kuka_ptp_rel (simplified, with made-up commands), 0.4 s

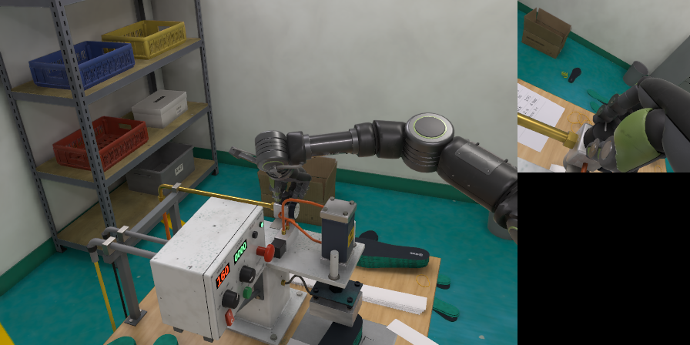R joints 153 72 15 63 74 99 -52, 347 -627 1027, 11 -17 -98, -83 -55 1, 21, tips 16 34 113, 26 69 114, 5 73 114, -11 66 112, -28 67 99. Torso joints 785. Camera 725 299 1639, -29 -83 -48, -93 36 -6

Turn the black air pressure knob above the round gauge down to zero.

PTP_REL {A1 9.52, A2 26.62, A3 20.02, A4 15.61, A5 -34.54, A6 5.88, A7 -26.01}
GRIP(5.8)
